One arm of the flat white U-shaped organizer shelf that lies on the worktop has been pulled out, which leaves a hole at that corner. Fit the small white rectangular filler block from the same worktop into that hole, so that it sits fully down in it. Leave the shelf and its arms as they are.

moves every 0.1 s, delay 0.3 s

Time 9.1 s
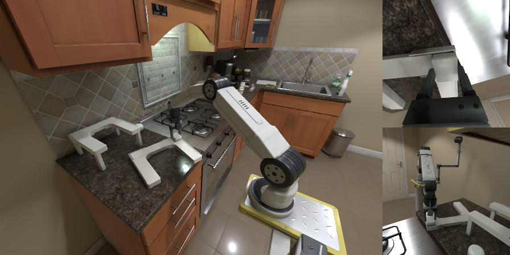C530 R475628443500600500579500561044

hold
hold
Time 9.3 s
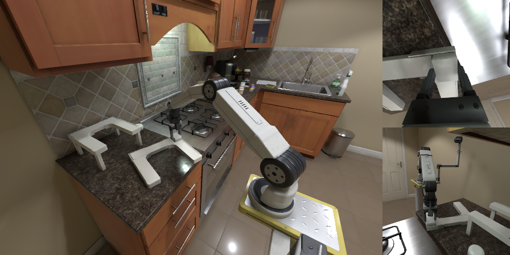C530 R475629443501600500579499561045

R501511500
hold
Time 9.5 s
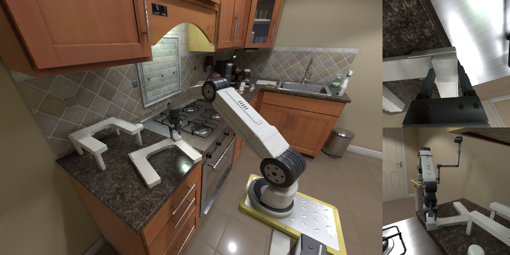C530 R474629443501600500579499561045

R501510500
R501504500
R501498500
R500495499
R499494498
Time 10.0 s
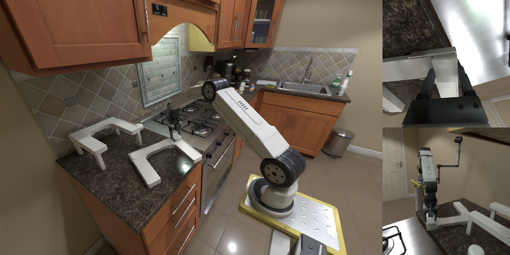C530 R474629443501600500579499561044

hold
hold
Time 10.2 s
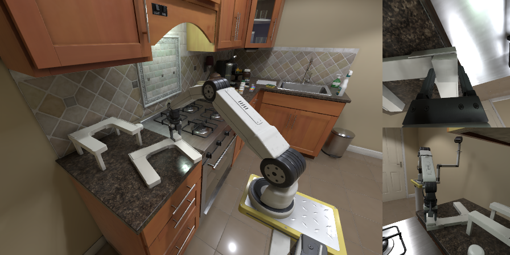C530 R475629443500600500579500561044

R499499500
hold
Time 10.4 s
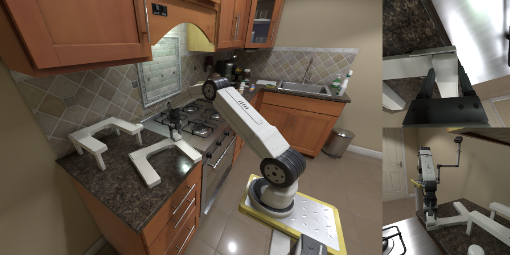C530 R474628443500600500579500561044

R500500500
R500501500498500502500
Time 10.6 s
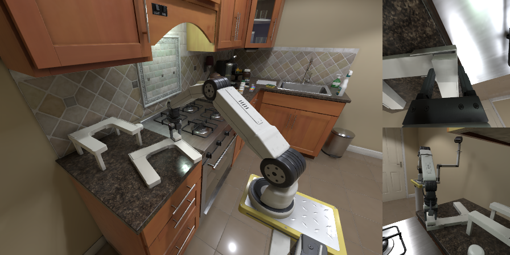C530 R474628442500600500579500561044

R500501500497500504500
R500500500497499504500
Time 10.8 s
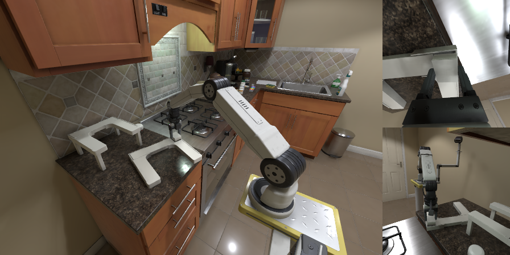C530 R474628442500600500579500561044

R500500500497499503500
R500501501498500502500
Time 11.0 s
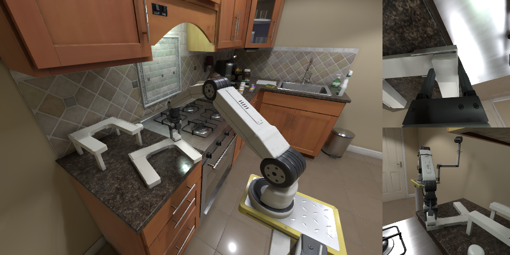C530 R474628442498600498579503561044

R500503500
R500505500
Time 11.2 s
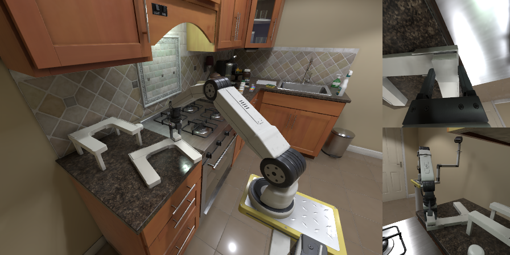C530 R474628442495600496578506562044

R500507500
R500507500
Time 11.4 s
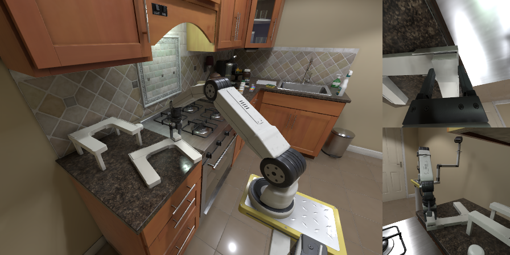C530 R474628443494600494579508561044

R500506500
R500504500
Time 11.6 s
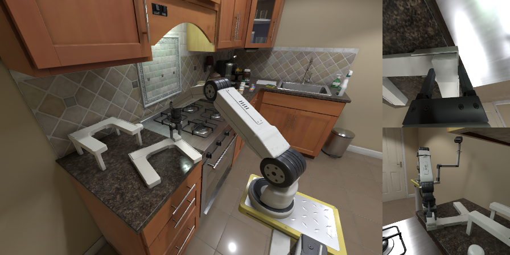C530 R474630442494600494579508561044

hold
hold
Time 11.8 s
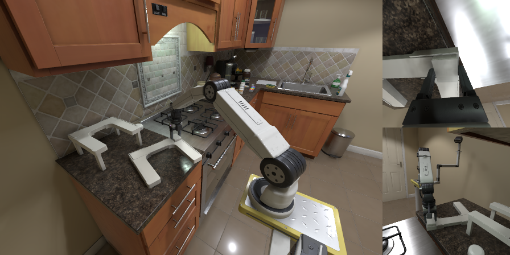C530 R474631443494600495579508561044

R500500500500500500523
hold
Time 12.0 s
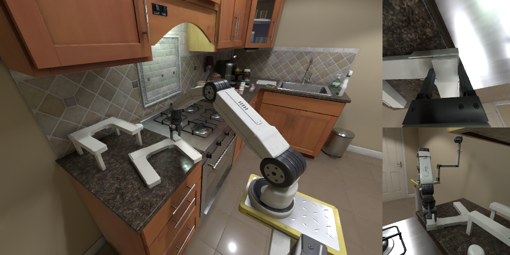C530 R474631443494600494579508561044

hold
hold
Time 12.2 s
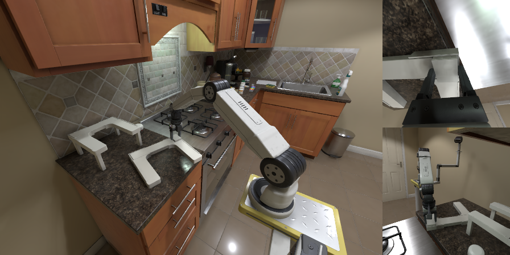C530 R474631443494600494578508561046

R500499499
R500493499
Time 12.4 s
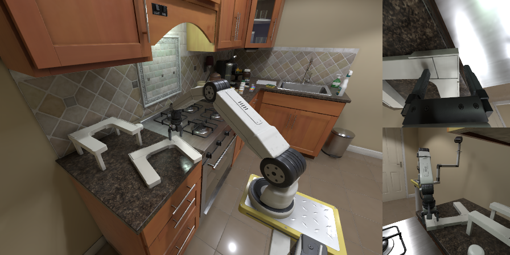C530 R474631443494600495579508561067

R500485500
R500473500
R500463501
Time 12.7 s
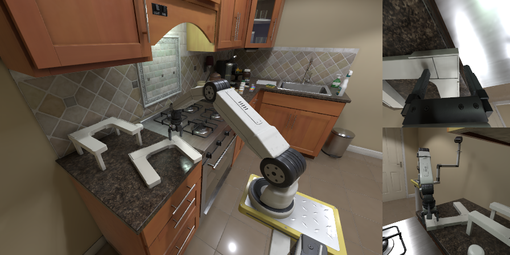C530 R474631442494600494579508561067

R500459500
R500461500
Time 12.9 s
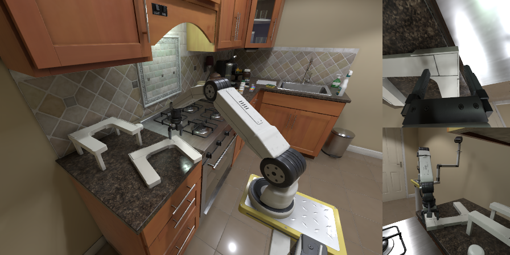C530 R474627442494600494578508561067

R500469500
R500479500
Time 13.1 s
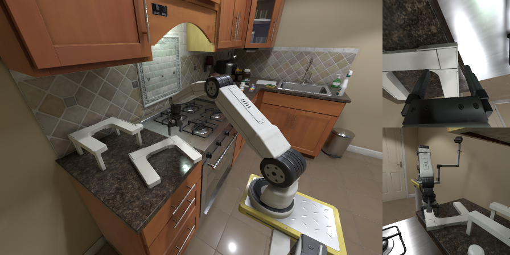C530 R474621442494600495578508561067

R500490500
hold
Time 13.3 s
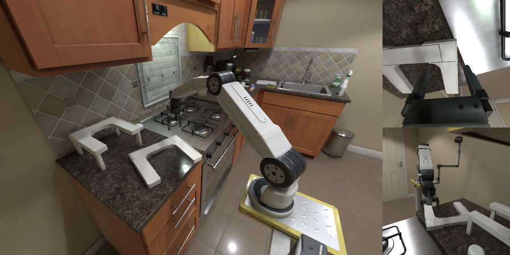C530 R474612442494600495578508561067

hold
hold
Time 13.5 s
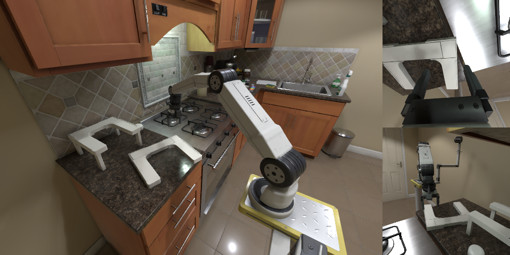C530 R474607442494600495578508561067

hold
hold
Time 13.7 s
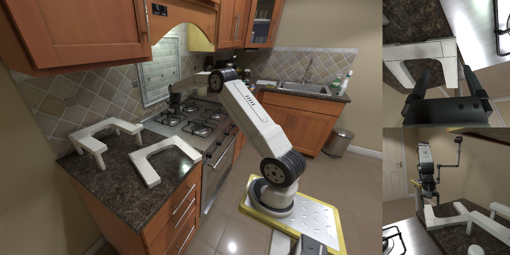C530 R474606442494600495579508561067

hold
hold
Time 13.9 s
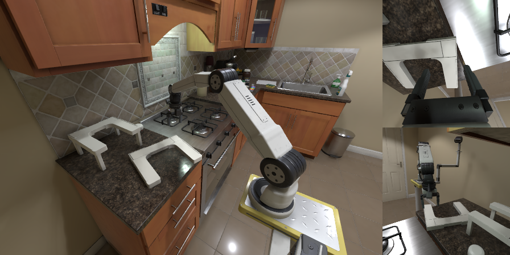C530 R474606442494600495579508561067

hold
hold
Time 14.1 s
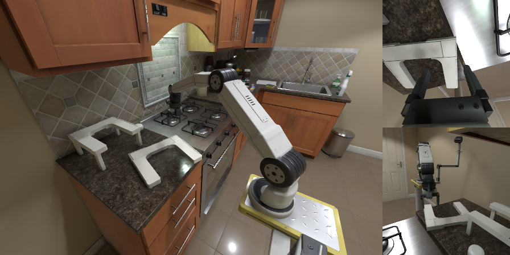C530 R474606442494600495579508561067

hold
hold
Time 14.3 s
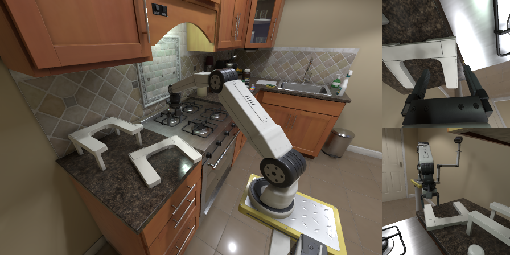C530 R474607442494600494579508561067

done
